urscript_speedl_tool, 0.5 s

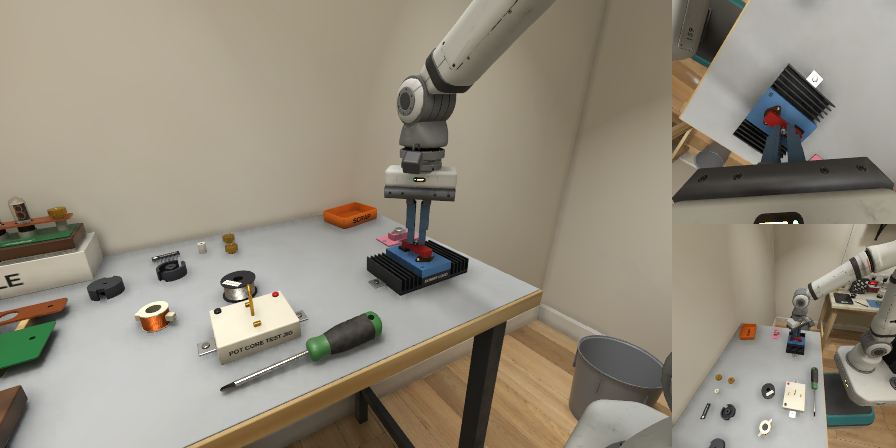R 135 219 516, -1 100 0, -95 -1 30, 8. Base. Camera 1107, -1 35 94, 100 3 0

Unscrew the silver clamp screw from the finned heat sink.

speedl(in_tool([0.000, 0.000, 0.000, 0.00, -0.01, -0.87]), a=5)
rq_move(202)
set_base([0.000, 0.000, 0.000])
